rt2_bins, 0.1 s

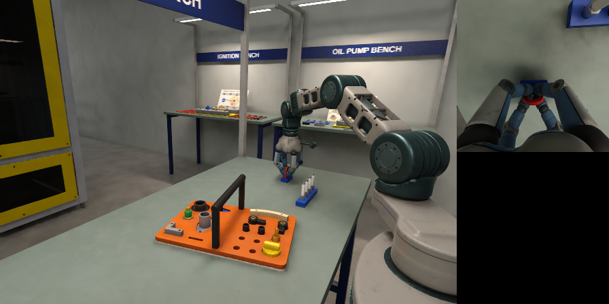R 537 -484 41, 3 -6 -100, 72 70 -2, 8, tips 0 -13 156, 13 0 157, 0 14 156, -14 0 156. Base. Camera 131 551 413, 55 -80 -26, -82 -57 1

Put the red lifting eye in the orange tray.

0 128 129 140 128 128 128 255 128 128 128 128 128 128 128 128 128 128 128 128 128 128 128
